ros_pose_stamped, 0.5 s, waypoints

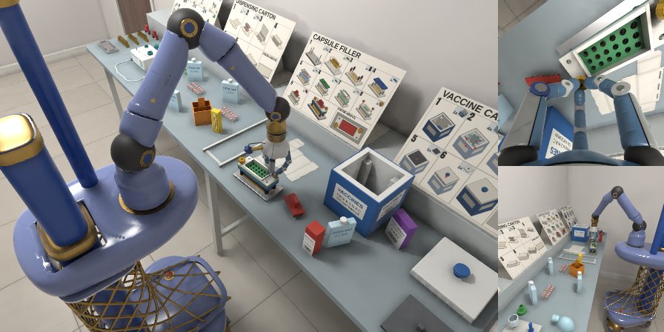R 461 -117 99, 2 -1 -100, 82 57 1, 10, tips 0 -11 143, 12 7 145, -14 5 145. Base. Camera -102 -710 906, 44 57 -69, 79 -61 0
pose: {position: {x: 0.4612, y: -0.1174, z: 0.0986}, orientation: {x: 0.465, y: 0.885, z: 0.000, w: 0.011}}
gripper: {position: 0.0102}
thumb: {thumb_x: 0.0000, thumb_y: -0.0108, thumb_z: 0.1435}
index: {index_x: 0.0117, index_y: 0.0072, index_z: 0.1446}
middle: {middle_x: -0.0138, middle_y: 0.0052, middle_z: 0.1448}
base: {forward: 0.0000, left: 0.0000, turn_left: 0.000}

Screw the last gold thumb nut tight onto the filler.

pose: {position: {x: 0.4615, y: -0.1151, z: 0.0904}, orientation: {x: 0.838, y: 0.545, z: 0.004, w: 0.004}}
gripper: {position: 0.0156}
thumb: {thumb_x: 0.0000, thumb_y: 0.0091, thumb_z: 0.1311}
index: {index_x: -0.0172, index_y: -0.0099, index_z: 0.1215}
middle: {middle_x: 0.0162, middle_y: -0.0089, middle_z: 0.1218}
base: {forward: 0.0000, left: 0.0001, turn_left: 0.000}
